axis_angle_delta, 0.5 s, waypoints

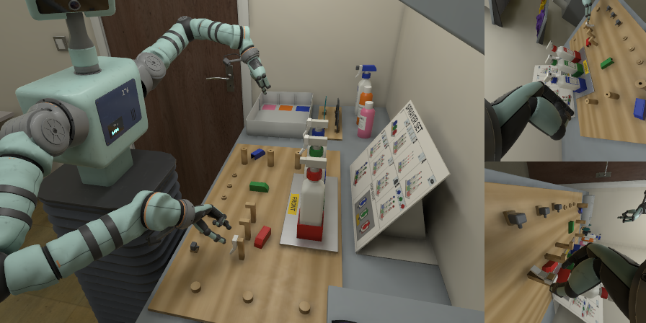R 423 -185 95, 71 0 -71, -1 100 0, 21, tips 13 16 105, 13 63 106, 5 37 62. L 428 336 271, 28 20 -94, -57 82 0, 0, tips 18 -37 67, 14 -40 105, 5 -37 62. Base. Camera 635 -724 647, -24 82 -52, 97 24 -5

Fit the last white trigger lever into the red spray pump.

right position: 2.1 0.1 -2.0; rotation: -0.77 0.64 -0.05 0.5; gripper: 2.1; thumb: 0.0 0.0 0.0; index: 0.0 0.0 0.0; middle: 0.0 0.0 -0.1
left position: 0.0 0.0 0.0; thumb: 0.0 0.0 0.0; index: 0.0 0.0 0.0; middle: 0.0 0.0 0.0
base: 0.0 0.0 0.0
